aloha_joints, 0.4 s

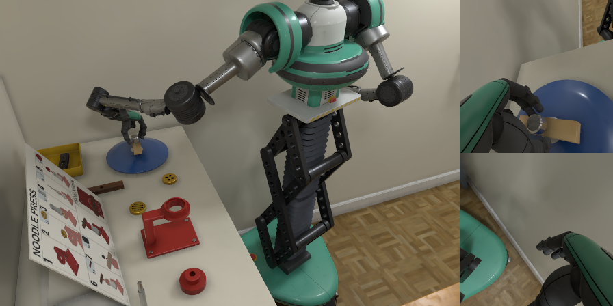R joints -49 2 -2 126 0 -65 0, 134 -198 820, -42 -1 -91, 91 3 -42, 96, tips 15 -12 123, 21 106 124, 4 106 125, -13 107 122, -28 104 102. L joints 2 62 2 65 99 -89 -101, 339 521 964, -2 -1 -100, -25 97 0, 36, tips 15 -21 124, 23 -72 125, 6 -72 125, -10 -40 62, -22 -40 56. Torso joints 432. Base. Camera -757 959 1711, 63 -51 -58, -62 -79 1
[0.026, 1.075, 0.037, 1.143, 1.729, -1.551, -1.762, 0.38, 0.015, -0.021, 0.124, 0.023, -0.072, 0.125, 0.006, -0.072, 0.125, -0.010, -0.040, 0.062, -0.022, -0.040, 0.056, -0.854, 0.027, -0.032, 2.201, -0.007, -1.134, 0.007, 1.00, 0.015, -0.012, 0.123, 0.021, 0.106, 0.124, 0.004, 0.106, 0.125, -0.013, 0.107, 0.122, -0.028, 0.104, 0.102, 0.432, 0.000, 0.000, 0.000]

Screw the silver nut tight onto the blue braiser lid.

[-0.577, 0.973, 0.521, 1.582, 1.588, -1.012, -0.924, 0.37, 0.015, -0.021, 0.124, 0.023, -0.072, 0.125, 0.007, -0.072, 0.125, -0.010, -0.041, 0.065, -0.021, -0.040, 0.059, -0.853, 0.027, -0.032, 2.201, -0.007, -1.134, 0.007, 1.00, 0.015, -0.012, 0.123, 0.021, 0.106, 0.124, 0.004, 0.106, 0.125, -0.013, 0.107, 0.122, -0.028, 0.104, 0.102, 0.432, 0.000, 0.000, 0.000]
